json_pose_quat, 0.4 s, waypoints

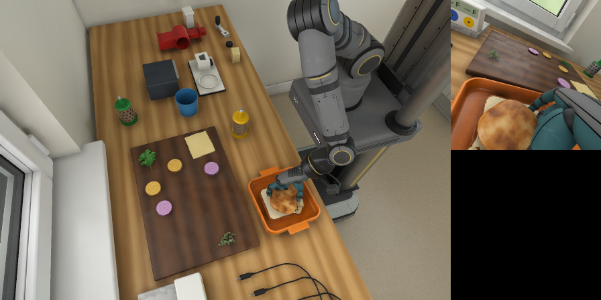R 332 243 31, 13 26 -96, 90 -45 0, 49, tips 12 -3 104, 13 80 102, 5 37 55. Base. Camera 584 506 800, -15 -51 -85, -96 29 0
{"arm": {"position": [0.332, 0.243, 0.031], "rotation": [0.078, -0.841, -0.521, -0.126], "gripper": 0.049, "thumb": [0.012, -0.003, 0.104], "index": [0.013, 0.080, 0.102], "middle": [0.005, 0.037, 0.055]}, "base": [0.000, 0.000, 0.000]}

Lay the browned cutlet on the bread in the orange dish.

{"arm": {"position": [0.333, 0.243, 0.031], "rotation": [0.076, -0.839, -0.524, -0.126], "gripper": 0.058, "thumb": [0.013, -0.010, 0.104], "index": [0.013, 0.088, 0.104], "middle": [0.005, 0.036, 0.062]}}
